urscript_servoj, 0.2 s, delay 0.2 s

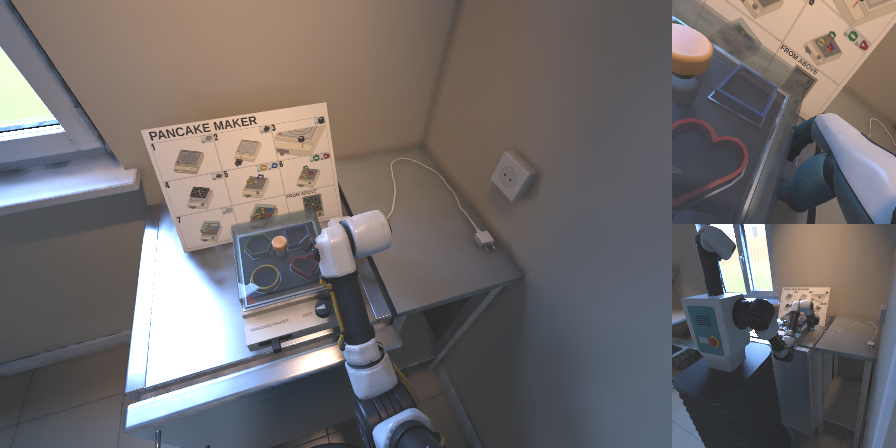R joints 32 -1 107 -3 -97 8, 555 -229 888, 1 7 -100, 99 -15 0, 22, tips 13 28 124, 24 64 126, 7 65 125, -10 43 56, -22 42 51. Torso joints 288. Base. Camera 164 -65 1503, 59 -24 -77, -38 -93 0
servoj([0.5538, -0.0190, 1.8598, -0.0547, -1.6869, 0.1477])
rq_move(197)
set_thumb([0.013, 0.028, 0.124])
set_index([0.024, 0.064, 0.126])
set_middle([0.007, 0.065, 0.125])
set_ring([-0.010, 0.043, 0.056])
set_little([-0.022, 0.042, 0.051])
set_torso([0.288])
set_base([0.000, 0.000, 0.0000])

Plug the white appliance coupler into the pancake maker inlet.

servoj([0.5558, -0.0716, 1.8531, -0.1118, -1.6822, 0.1400])
rq_move(237)
set_thumb([0.021, 0.060, 0.111])
set_index([0.021, 0.045, 0.118])
set_middle([0.006, 0.049, 0.118])
set_little([-0.021, 0.042, 0.051])
